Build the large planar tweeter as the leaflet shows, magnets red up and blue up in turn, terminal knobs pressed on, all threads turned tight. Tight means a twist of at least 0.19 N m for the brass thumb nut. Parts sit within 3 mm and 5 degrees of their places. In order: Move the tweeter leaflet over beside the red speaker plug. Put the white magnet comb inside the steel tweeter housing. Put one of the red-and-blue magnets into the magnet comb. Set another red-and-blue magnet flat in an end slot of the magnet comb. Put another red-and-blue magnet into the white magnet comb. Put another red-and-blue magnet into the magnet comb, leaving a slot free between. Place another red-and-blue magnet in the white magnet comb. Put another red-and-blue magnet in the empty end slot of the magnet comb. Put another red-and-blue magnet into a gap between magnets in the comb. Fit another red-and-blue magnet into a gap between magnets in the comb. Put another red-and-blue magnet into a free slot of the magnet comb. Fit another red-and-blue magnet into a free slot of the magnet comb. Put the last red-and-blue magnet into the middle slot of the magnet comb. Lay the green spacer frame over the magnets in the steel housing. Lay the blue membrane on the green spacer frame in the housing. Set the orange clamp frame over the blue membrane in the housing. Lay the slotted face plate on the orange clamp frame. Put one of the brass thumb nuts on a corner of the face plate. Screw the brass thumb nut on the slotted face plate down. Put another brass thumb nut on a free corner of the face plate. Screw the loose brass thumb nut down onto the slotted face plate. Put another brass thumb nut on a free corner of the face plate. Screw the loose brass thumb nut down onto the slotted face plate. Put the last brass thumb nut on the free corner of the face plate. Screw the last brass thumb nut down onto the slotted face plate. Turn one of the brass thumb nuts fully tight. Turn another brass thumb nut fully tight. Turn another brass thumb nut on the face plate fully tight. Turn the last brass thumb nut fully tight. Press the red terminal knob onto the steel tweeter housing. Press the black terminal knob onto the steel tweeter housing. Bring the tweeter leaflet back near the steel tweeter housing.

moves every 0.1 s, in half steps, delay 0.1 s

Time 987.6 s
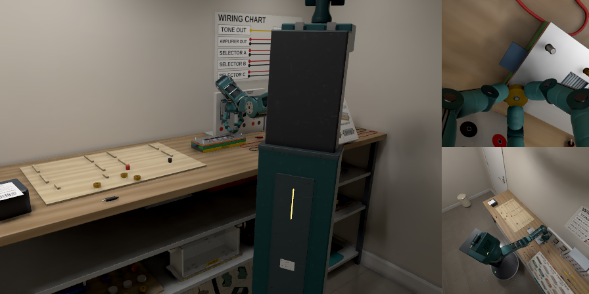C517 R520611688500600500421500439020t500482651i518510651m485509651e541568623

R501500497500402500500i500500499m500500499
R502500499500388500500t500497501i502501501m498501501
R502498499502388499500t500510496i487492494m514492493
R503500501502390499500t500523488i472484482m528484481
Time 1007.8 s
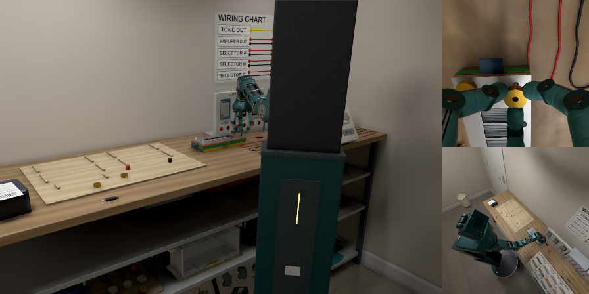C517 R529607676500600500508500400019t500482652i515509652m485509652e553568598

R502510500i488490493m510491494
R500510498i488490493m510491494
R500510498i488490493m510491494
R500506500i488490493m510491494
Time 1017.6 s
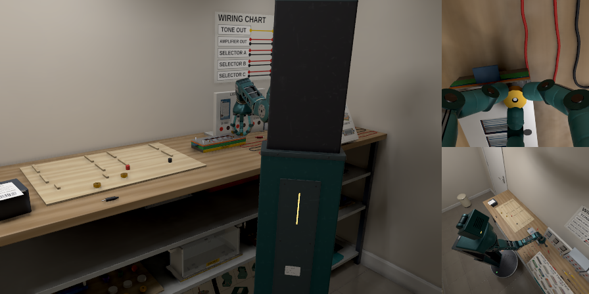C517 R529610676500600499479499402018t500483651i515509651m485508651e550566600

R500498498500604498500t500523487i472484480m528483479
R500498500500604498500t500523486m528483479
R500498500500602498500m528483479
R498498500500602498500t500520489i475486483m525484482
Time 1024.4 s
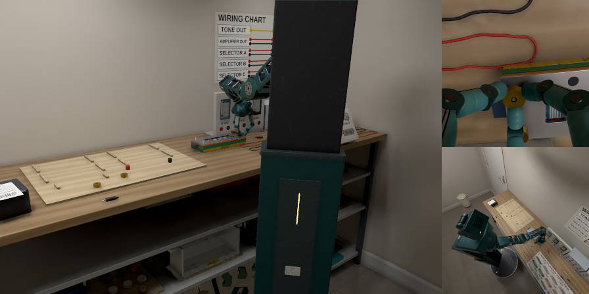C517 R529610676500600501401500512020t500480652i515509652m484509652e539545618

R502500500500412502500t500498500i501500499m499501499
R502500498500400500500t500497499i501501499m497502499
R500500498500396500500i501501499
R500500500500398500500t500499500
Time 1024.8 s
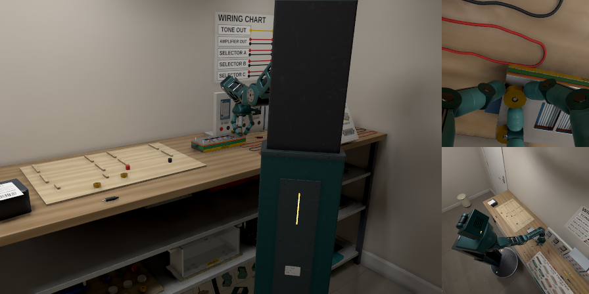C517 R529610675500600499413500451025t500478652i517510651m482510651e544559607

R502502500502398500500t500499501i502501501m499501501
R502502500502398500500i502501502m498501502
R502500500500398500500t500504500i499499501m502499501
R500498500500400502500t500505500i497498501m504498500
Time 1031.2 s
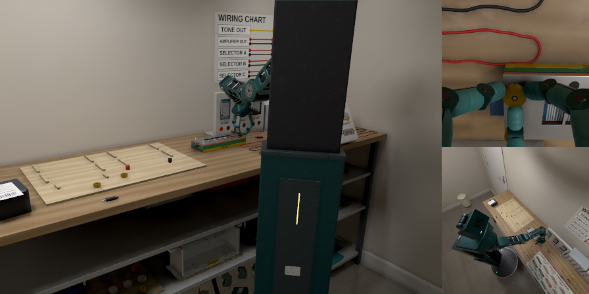C517 R529610676499600500405499468022t500479650i517510651m485509651e543556609

R502500500500398498500i496498498
R502502500500398500500i496498498m502499499
R502502500500398502500t500496502i502501501m498501501
R504500500500398502500t500500502i503502502
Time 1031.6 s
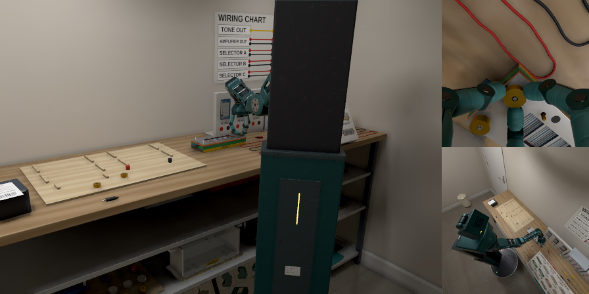C517 R529611675500600499454499411022t500479650i516509650m484509651e549565600

R502500502500400502500i503502502m497502501
R500500502502458502500t500503501m498501501
R500500500502542500500t500504501
R500502498500590500500t500507497i489494495m511494495
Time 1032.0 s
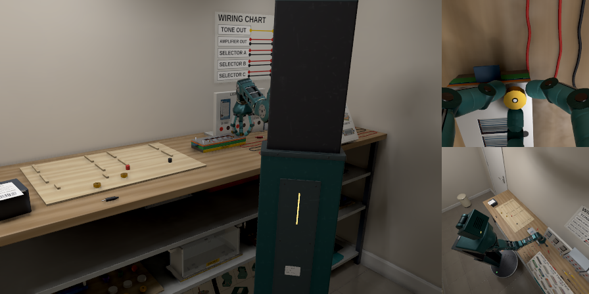C517 R529610676500600500496500400026t500480652i519511652m481511652e552567598

R498500500500602500500t500520489i474485484m526485484
R498500500500602500500t500529481i465480472m536479471
R500498500500602500500i467481473
R498496502500602498500
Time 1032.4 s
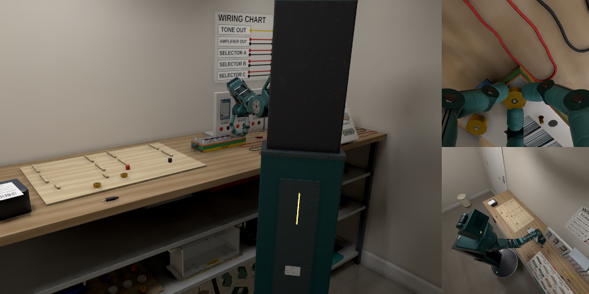C517 R529611675499600500429499430017t500483651i514508650m485509651e545561605

R498496502500602498500t500525484i470483477m532482475
R498496502500602498500t500511494i485491491m516491491
R498496502500600500500t500499500i500500501m500500501
R500496502500542500500t500499500i501500500m499500500
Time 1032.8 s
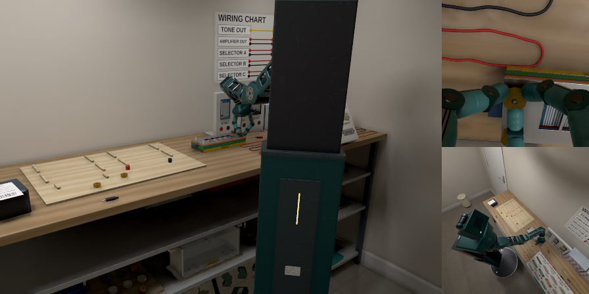C517 R529611675500600500400500498018t500483651i514508650m485509651e540546617

R502498502498460500500t500499500i501501500m499501500
R500500500498410500500t500499500i500500499m498501500
R500500498500398500500i500500499m498501500
R500500498500398500500i500500499
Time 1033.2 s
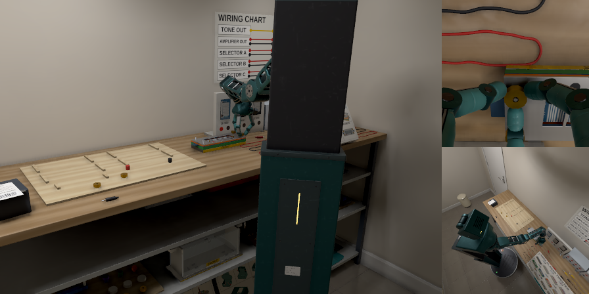C517 R529610676500600500405500468023t500480651i517510651m483510651e542556609

R502500500500398500500t500500499
R502500500500398500500
R502502500500398500500t500498501i503502502m499501501
R502502500500398500500t500497502i500500502m502499501
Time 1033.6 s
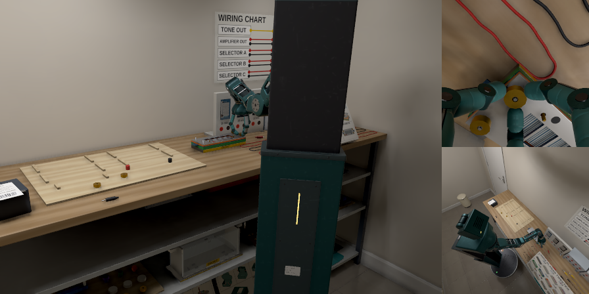C517 R529610676500600499454500411024t500480651i517510650m482511651e549565600

R500500498500400502500
R500500500500430502500i497498500m504498500
R502500502502470500500t500509497i491495496m510494496
Rt500522490i476486485m524486485
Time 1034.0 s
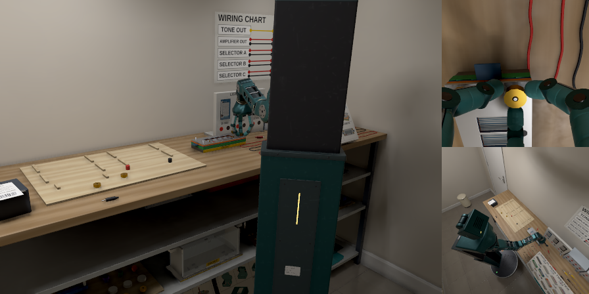C517 R529610676500600500513500401024t500477653i517510652m484509652e554568598

Rt500530482i465480472m535480471
Rt500526484i468481474m533481473
R502498500498532500500t500521488i472484479m529483478
R502498498498572500500
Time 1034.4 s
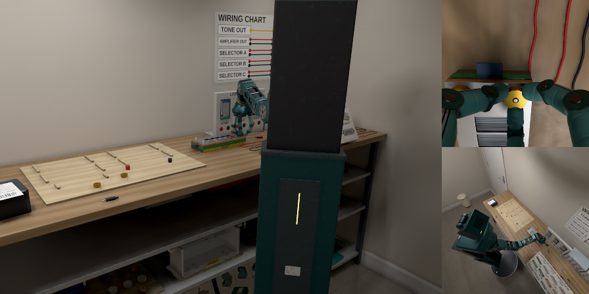C517 R529611676500600500511500401017t500483651i514508651m485509651e553568598

R500498498500596500500t500521488i472484479m530483477
R500498498502602500500t500524485i469482475m533481473
R500498500502602498500
R500498500500602498500
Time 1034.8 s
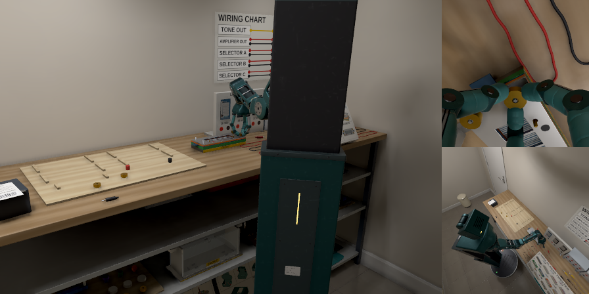C517 R529611676500600500444500417017t500483650i514508651m485509651e546563603

R498498500500602500500t500525485i468482474m534481472
R498498500500602500500t500523487i470484477m532482475
R498498502500602500500t500511495i485492492m516491491
R500498502500598500500t500499500i500500501m500500501
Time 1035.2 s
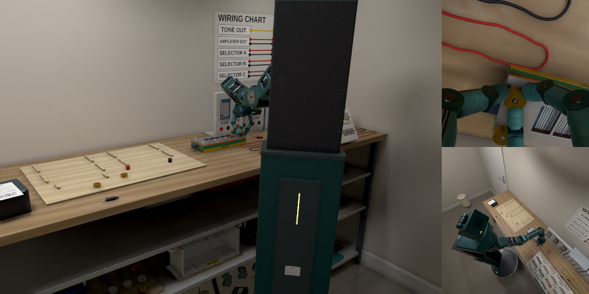C517 R529611675500600500402500480017t500483650i514508651m485509651e541550614

R500498502500540500500i501500500m499500500
R500500502498458500500t500499499i501500499m499501499
R500500500498412500500t500499499i500500498m499501499
R500500498500400500500t500499500i500500499m498501500
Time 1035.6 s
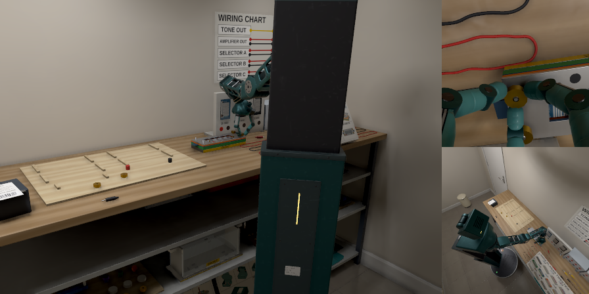C517 R529611676500600500401500487022t500481651i517510652m483510652e541552613

R500500498500398500500
R500500500500396500500
R502502500500396502500
R502502500500398502500t500498502i502501502
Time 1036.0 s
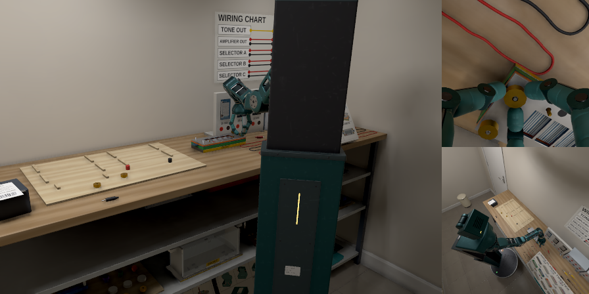C517 R529610676500600499438499421024t500480651i517510651m482510652e547563602

R502500500502400500500t500502502i499499502m503498501
R502500498502402500500i498499501
R502500498500460500500t500503499i497498499m502499499
R502500500500540500500t500515492i482489489m518490489
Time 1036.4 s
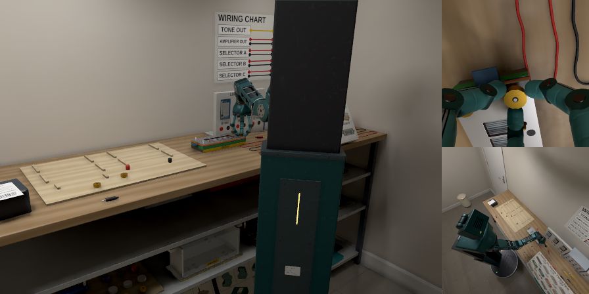C517 R529610676500600500503500400022t500480653i517510653m483510653e553568598

R500502500500588500500t500522488i474485482m527484481
R500500500500602500500t500518491i479488487m523487486
R498498500500604500500t500520489i476486484m527485482
R498498500500602500500t500522487i473485480m530483478
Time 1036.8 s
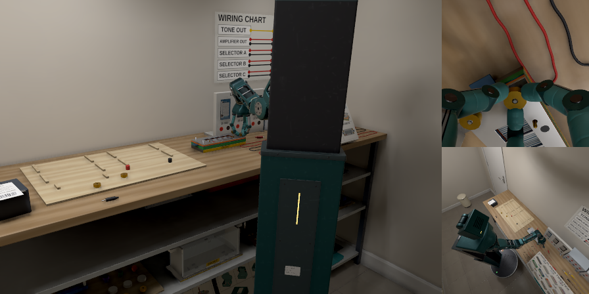C517 R529611675500600500444499417017t500483651i514508651m484509652e547563603

R498498502500602498500
R498498502500602498500t500520489i475486483m527484481
R498498502500604498500t500509496i488493494m513492493
R498498502500600500500t500499500i500500501m500500501
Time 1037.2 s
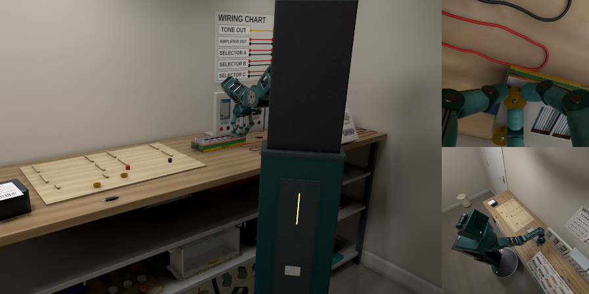C517 R529611675500600500402500479017t500483651i514508651m484509651e541550614

R500498502500542500500t500499500i501500500m499500500
R500498502498460500500t500499500i501501500m499501500
R500500500498412500500t500499500i501500499m498501500
R500500498500398500500t500498500i501501499m497501500
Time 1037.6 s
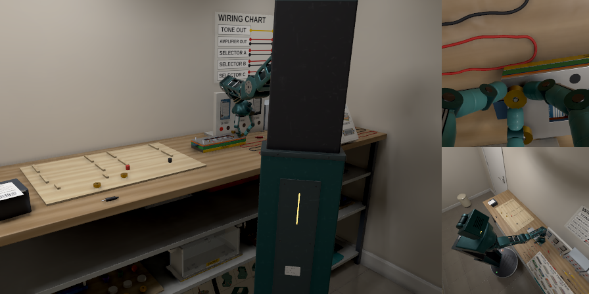C517 R529611676500600500401500487022t500480652i517510652m483510652e541552613

R502500498500398500500
R502500500500398500500i500500499
R502502500500398500500i501500500
R502502500500398500500t500500501i502501502
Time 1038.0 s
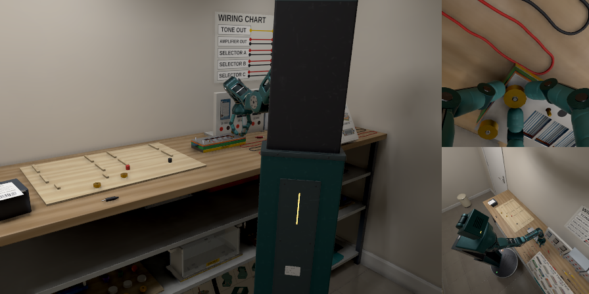C517 R529610676500600499438499421026t500478652i517510651m481511652e547564602

R502500498500398500500t500504501i499499502m503498501
R502500498500402500500
R502500500502460502500i496498500m504498500
R500500500500542502500t500505497i495497497m505497497
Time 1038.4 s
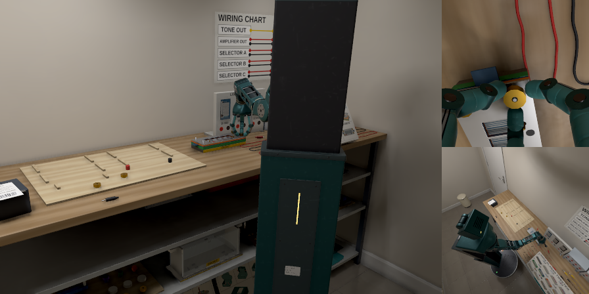C517 R529610676501600500504500400023t500481653i517510653m482510653e553568598

R500502498500588500500t500509495i490494494m511494493
R500500500500602498500
R498498500500604498500t500511495i488493493m513493493
R498498500500602498500t500517491i480489487m521488487
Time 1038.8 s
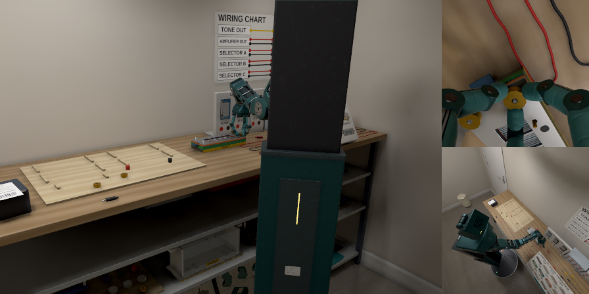C517 R529611675500600499444499417019t500482652i515508651m484509651e546563603

R498498502500602500500t500524486i472484479m529483479
R498498502500604500500t500522488i475486483m526485482
R498496502500604498500t500509496i488493494m513493494
R498496502500600498500t500499500i501500500m499500500
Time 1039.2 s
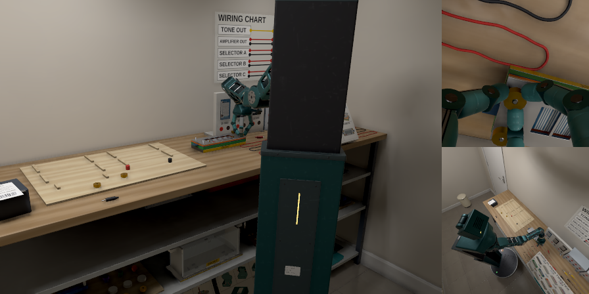C517 R529611675499600500402499479017t500483651i514508650m484509651e541550614

R500496502500542498500t500498500i501501500m499501500
R500498502498460500500t500498500i502501500m498501500
R500500500498412500500t500498500m498501500
R502498498500400500500t500498500i501501500
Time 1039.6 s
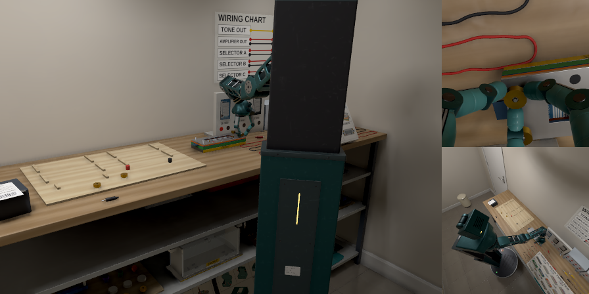C517 R529611676500600500401499486023t500480652i517510651m483510651e541552613

R502500498500398500500
R502500500500398500500
R502502500500398500500t500499500i501501500m499501500
R502500500500398500500t500500501i501501501m499500501
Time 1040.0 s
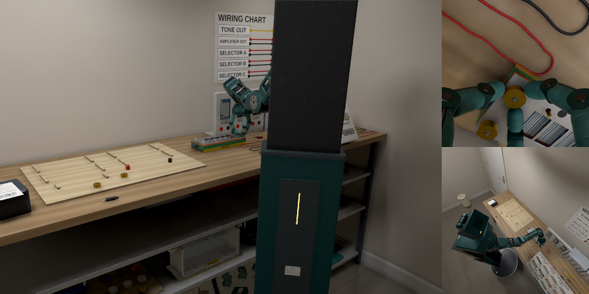C517 R529610676500600499438499421026t500478652i518510651m481511652e547564602

R502500500500400500500t500504501i498499501m503498501
R500500500500402502500
R500500500502460502500t500502500i498499500m502499500
R502500500502540500500t500509496i490494495m510494495
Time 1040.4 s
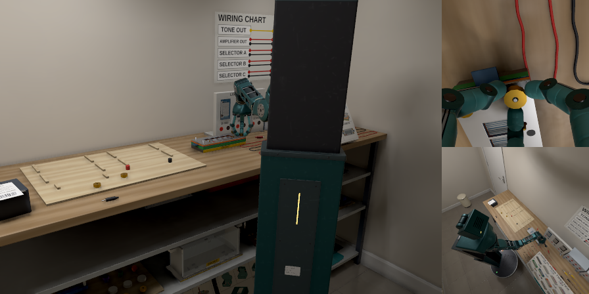C517 R529610676500600500503500400023t500481653i517510652m483510653e553568598

R500502498500588500500t500513493i484491491m516491490
R498500500500602500500i486492493m515491492
R498500500500604500500t500514493i485491491m517490490
R498498500500602500500t500518490i478488486m523487485
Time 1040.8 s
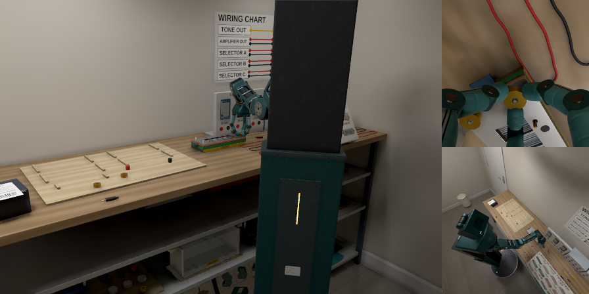C517 R529611676500600500444500417018t500483652i515508651m484509652e547563603

R498498500500602498500t500520489i476486484m526485483
R498498502500602498500t500518491i478487486m524486485
R498498502500602498500t500508496i490494494m511493494
R498498502498600500500t500499500i501500500m499500500
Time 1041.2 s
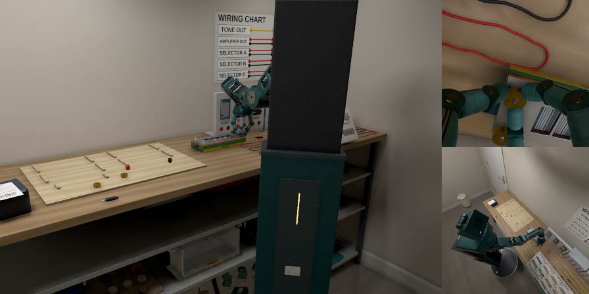C517 R529611675500600500402500479017t500483651i514508651m484509652e541551614

R500498502498542500500t500499500
R500498502498460500500t500499500i501501500m498501500
R500500500500412500500t500498500i501501500m498501500
R500500498500400500500t500498500i502501500m497502500
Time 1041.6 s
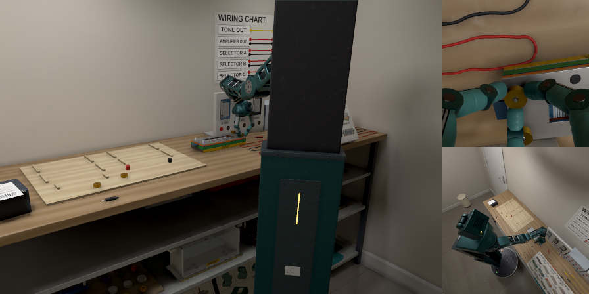C517 R529611676499600500401499487023t500480652i517510652m483510652e541552612

R500500498500398500500m498501500
R502500500500398500500t500498500
R502502500500398500500t500498500i502501500m499501500
R502500500500398500500t500500501i501500501m500500501
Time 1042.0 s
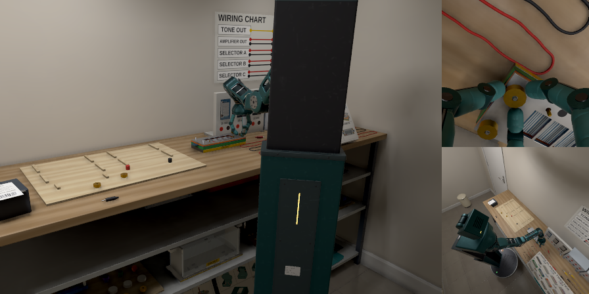C517 R529611676500600499438499421027t500478652i519511652m481511652e547564602

R502500498500398500500t500504501i497498501m503498501
R502500498500400500500
R502500500502430502500i498499500m503498500
R502500502502470502500t500509495i490494494m511494494
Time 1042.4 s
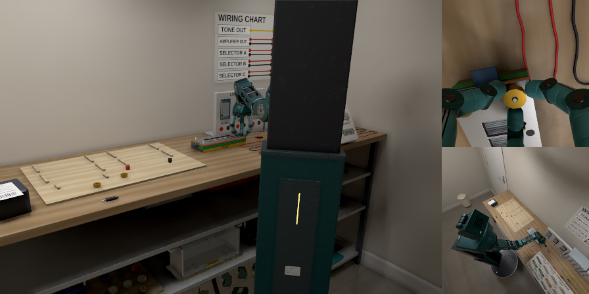C517 R529610676501600500507500400023t500480653i517510653m483510653e553568598

Rt500512494i486492492m515492492
Rt500509496i490494495m511493494
Rt500511495i487493493m514492492
Rt500514493i483490490m518490489
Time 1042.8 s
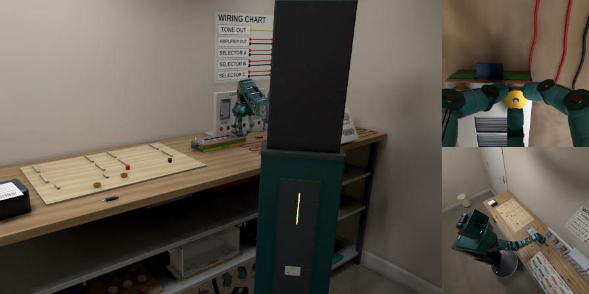C517 R529611676500600500514500401019t500483652i515509651m484509652e554568598

hold
R502498498t500515492i481489488m520489488
Rt500518490i478487485m523487485
Rt500521489i475486483m526485482
Rt500521488i474485482m527485481
Ri473485481
R504496498500512500500
R504498498498552500500i474485482
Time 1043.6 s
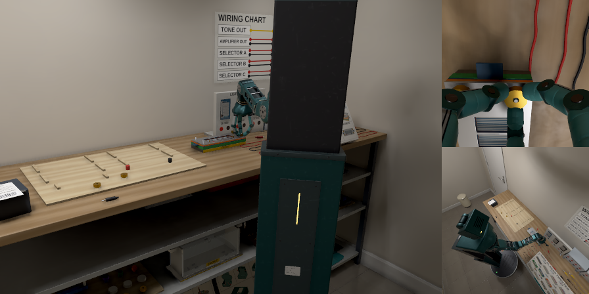C517 R529611676500600500513500401017t500483651i515509651m485509651e554568598

R502498498498586500500
R502498498500600498500
R502496498500604498500
R502496498500604498500
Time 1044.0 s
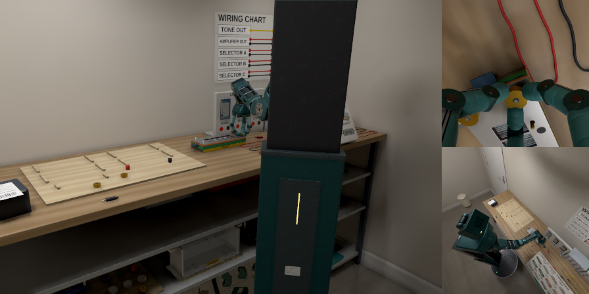C517 R529611676500600499452499412017t500483651i515508651m485509651e547564602

R502498498500602498500
R500496498500602498500t500520489m526485482
R500496498500602498500t500512494i484491491m516491491
R500496500500602500500t500503499i496498498m504498498
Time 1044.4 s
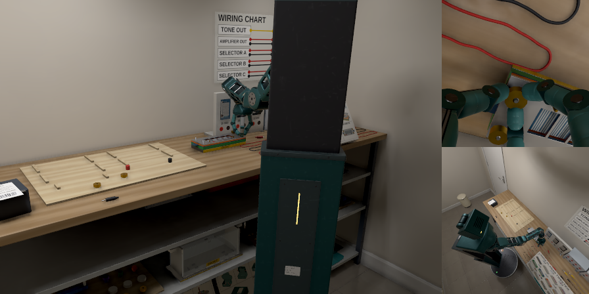C517 R529611676500600500404500471017t500483651i515508651m485509651e541552613

R502496500500576500500t500499500i501500500m499500500
R500498500500500500500t500499500i501501500
R498498500500430500500t500498500i501501500m499500500
R500500500500402500500t500498500i501501500m499501500
